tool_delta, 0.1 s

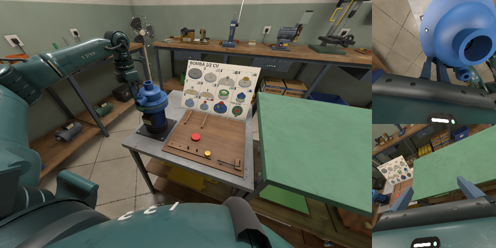R 535 12 -84, 26 50 82, 92 14 -38, 110. L -232 286 500, 1 100 -1, 65 -1 -76, 14. Base. Head 20 42. Camera 495, 0 68 74, 100 0 0

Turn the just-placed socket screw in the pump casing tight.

L501499501500500496510 B500500500 E499500
